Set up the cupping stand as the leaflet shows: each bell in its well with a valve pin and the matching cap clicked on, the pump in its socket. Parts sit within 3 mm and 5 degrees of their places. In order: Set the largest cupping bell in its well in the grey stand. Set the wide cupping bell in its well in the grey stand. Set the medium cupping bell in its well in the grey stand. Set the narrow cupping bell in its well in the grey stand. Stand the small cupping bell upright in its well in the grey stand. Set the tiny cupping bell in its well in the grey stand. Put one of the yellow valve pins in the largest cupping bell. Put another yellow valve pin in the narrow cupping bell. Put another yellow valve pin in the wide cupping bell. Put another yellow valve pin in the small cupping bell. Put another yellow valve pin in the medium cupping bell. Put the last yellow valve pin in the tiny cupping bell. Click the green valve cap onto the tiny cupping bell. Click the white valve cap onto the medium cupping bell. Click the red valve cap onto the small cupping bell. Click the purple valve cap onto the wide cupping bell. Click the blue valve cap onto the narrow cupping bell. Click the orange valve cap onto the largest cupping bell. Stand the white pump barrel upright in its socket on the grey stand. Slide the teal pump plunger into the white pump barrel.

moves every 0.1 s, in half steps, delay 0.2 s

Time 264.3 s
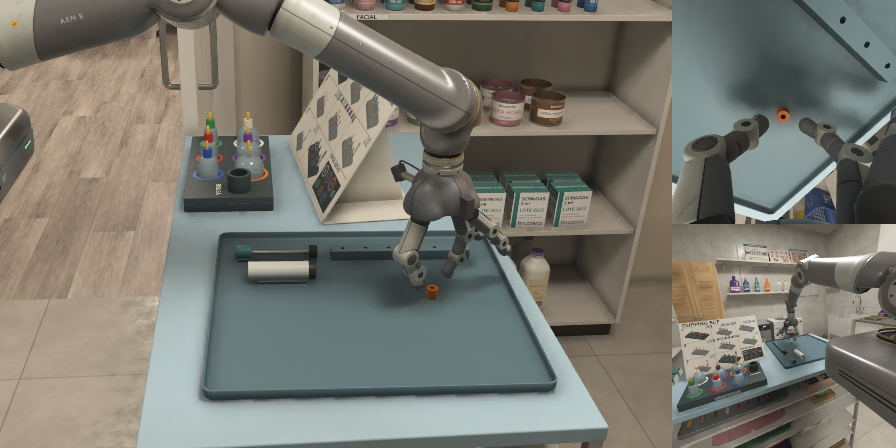C528 R544664522502600502581497559037t500469676i530625657m500529678r470624657e450560531

R500522500t500505500m500495500
R500518500t500505500m500495500
R500512500
Rt500505500m500495500
Rt500505500m500495500
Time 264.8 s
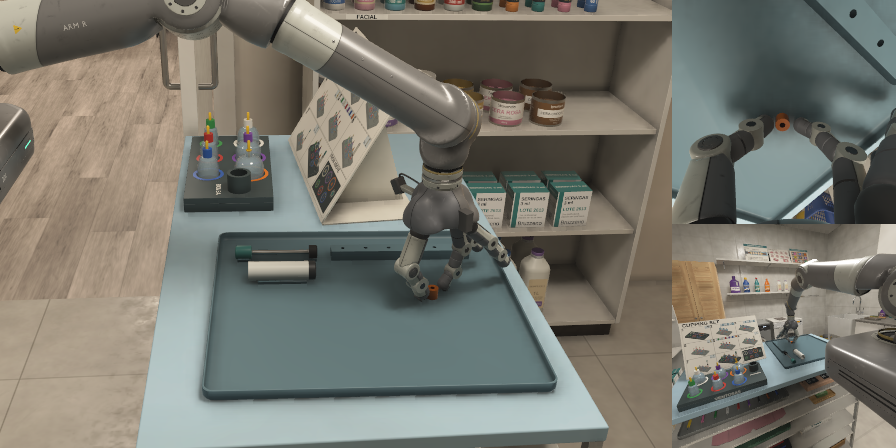C528 R544670522502600502581497559023t500476676i530625657m500522678r470624657e451564531

hold
Rt500500501m500499500
Rt500505498i500497502m500491496r500498502
Rt500511495i500494505m500482492r500495504
R498498501t500516493i500493506m500476489r500493506
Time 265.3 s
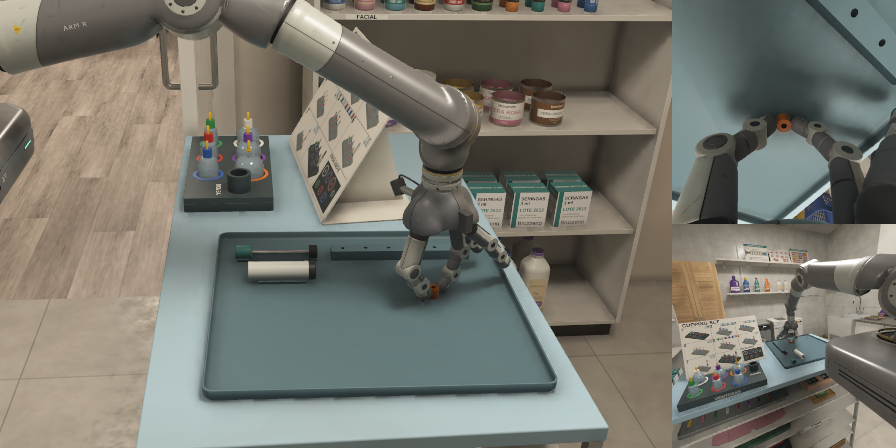C528 R544670522502600502581497559016t500479676i530625657m500518678r470624657e451564531

R495482503i500492506r500492506
R484464508t500515494i500492506r500492506
R455460522i500492506r500492506e472430534
R426466536i500492505r500492505
R411472543i500492505r500492505
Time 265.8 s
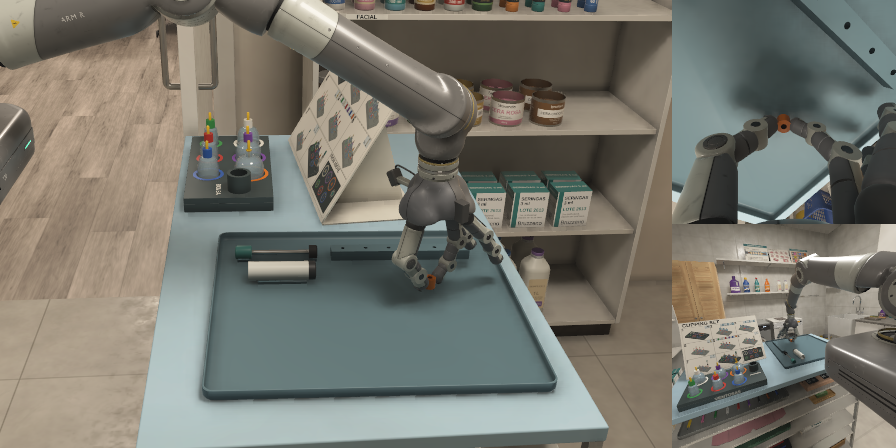C528 R542667523502600502581497559012t500481675i530615665m500516677r470616664e450559532

R407476543i500492505r500492505
R404482543i500492505r500492505
R403484545i500492505r500492504
R404484547r500492504
R405484544r500493504
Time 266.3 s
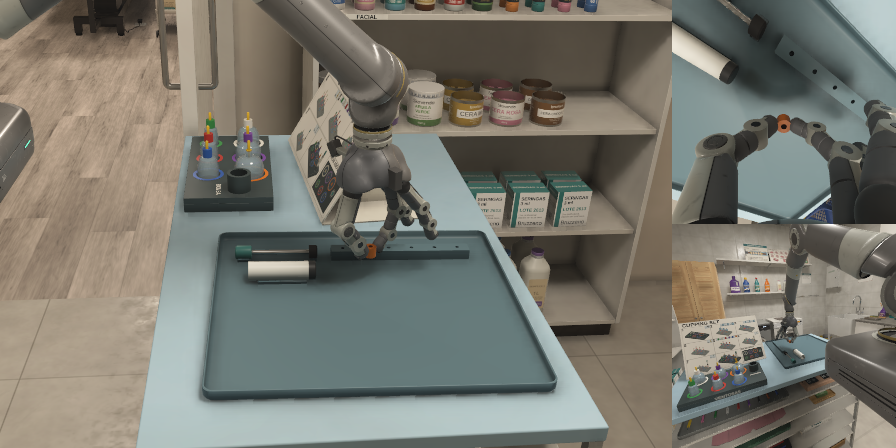C528 R519659534503600502581496559012t500481675i530604672m500516677r470604671e435534543

R407486548e440452529
R408484552
R410484560
R415482564
R423482569
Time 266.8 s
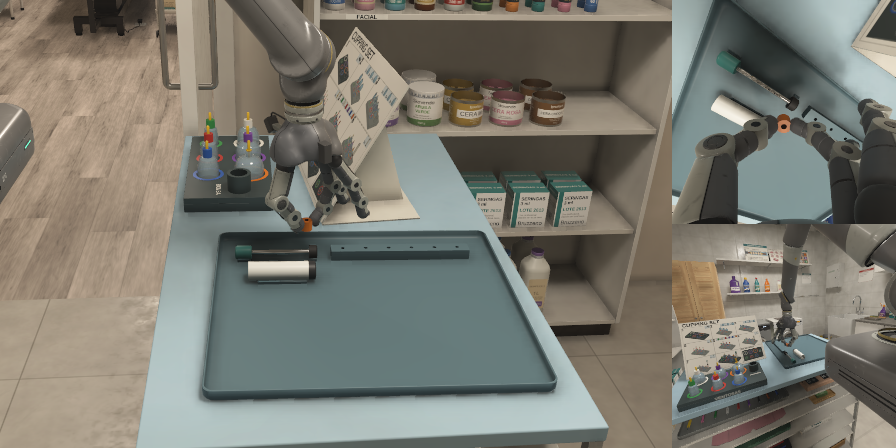C528 R492655547503600502581496559012t500481675i530598676m500516677r470595676e418518550

R430482576
R437480583
R445480588
R456480595e457496537
R467480600
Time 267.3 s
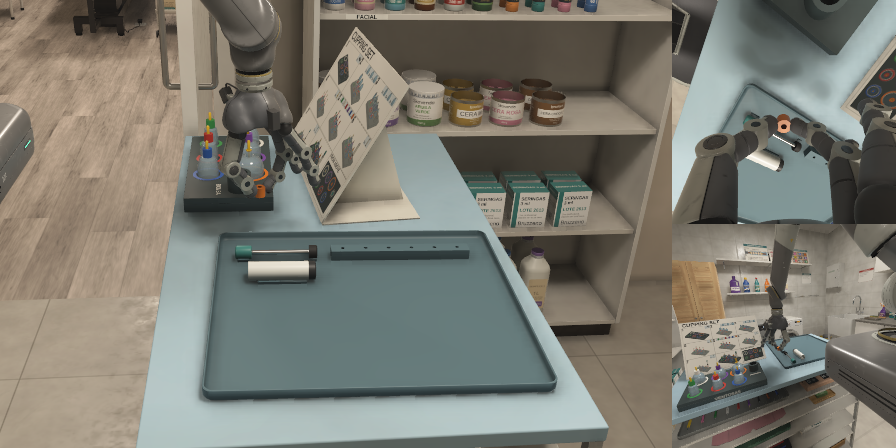C528 R470649570503600502581497559012t500481675i530598676m500516677r470595677e401510556

R480480603
R489480602
R493482604
R494484606501498502500
R495490603
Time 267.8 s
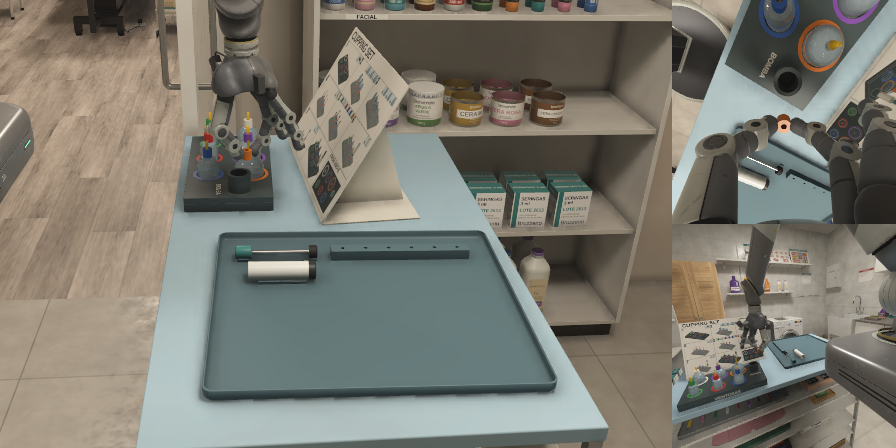C528 R463644598502600501581497558012t500481675i530598676m500516677r470595677e392510566

R495496596e491532546
R497510569e494530539
R497522540e503522524
R500518514
hold
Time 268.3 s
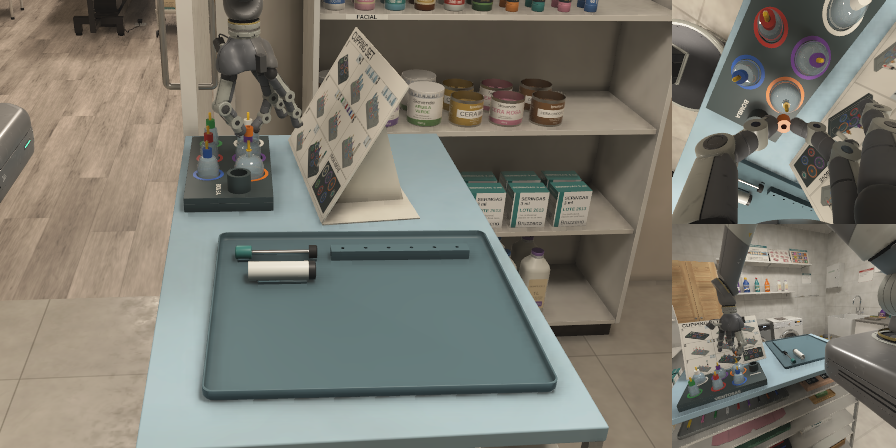C528 R461643622502600501581498559012t500481675i530598676m500516677r470595677e390518578

hold
R500498500
R500500500
R500504500501500497500
R497508499
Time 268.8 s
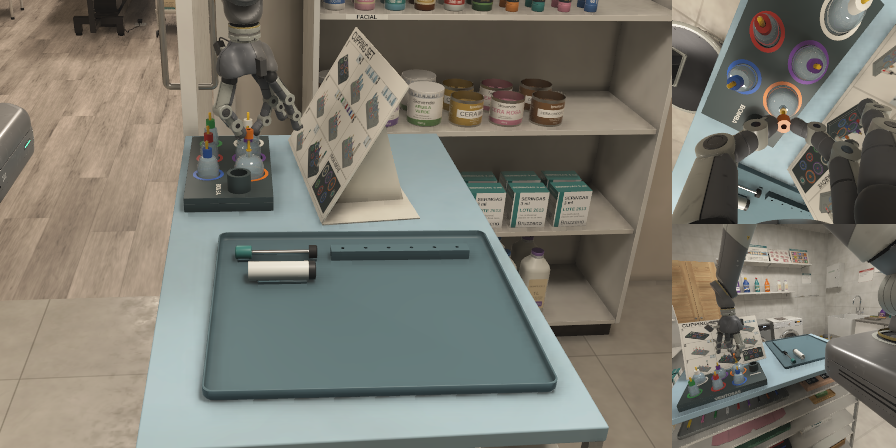C528 R461645623502600502581498559012t500481675i530598676m500516677r470595677e391520579

R497510499502500496500
R500512500
R500512500
R500512500
R500510500
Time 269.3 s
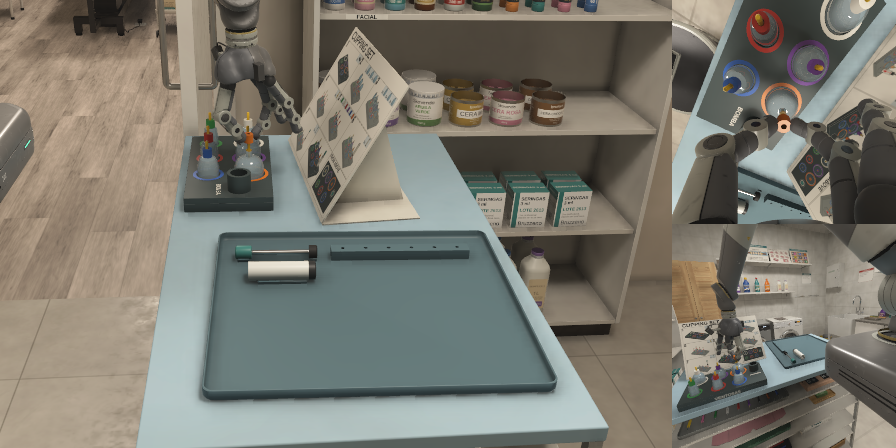C528 R461647623504600503580495559012t500481675i530598676m500516677r470595677e390520579

R502510499
R500510500
R500510500
R497510499
R499512498
